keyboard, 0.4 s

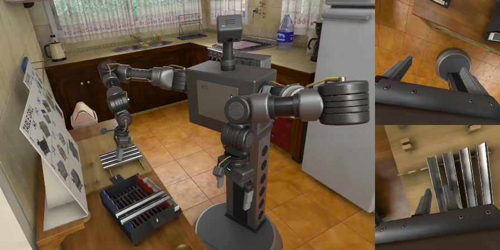R -399 709 1098, -26 96 -13, -45 0 90, 28. L 97 581 639, -7 100 -1, -56 -3 83, 110. Base. Camera 785, -4 45 89, 100 8 0

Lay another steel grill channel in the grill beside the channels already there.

R> a1 f7 w1
